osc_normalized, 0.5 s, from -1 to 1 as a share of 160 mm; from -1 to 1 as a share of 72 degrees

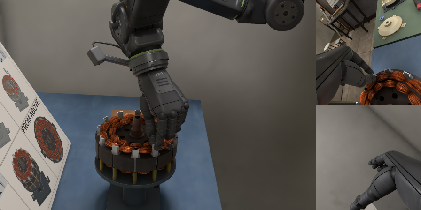R 587 -84 390, 58 81 12, 81 -59 5, 81, tips 13 -10 103, 18 89 104, 3 90 105, -11 90 102, -24 88 86. L 387 270 176, 1 -1 -100, 60 -80 1, 0, tips 13 -34 104, 14 -45 105, 6 -38 55, -8 -35 50, -18 -34 45. Base. Camera 363 899 572, 3 -89 -46, -100 -7 6

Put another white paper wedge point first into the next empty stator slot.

[0.000, 0.000, 0.000, 0.000, 0.000, 0.000, -1.00, 0.000, 0.000, 0.000, 0.000, 0.000, 0.000, 0.000, 0.000, 0.000, 0.000, 0.000, 0.000, 0.000, 0.000, 0.000, 0.003, -0.005, -0.018, 0.000, 0.000, 0.000, 0.99, -0.006, 0.047, 0.014, -0.007, -0.048, 0.016, 0.000, 0.000, 0.000, 0.000, 0.000, 0.000, 0.000, 0.000, 0.000, 0.000, 0.000, 0.000]
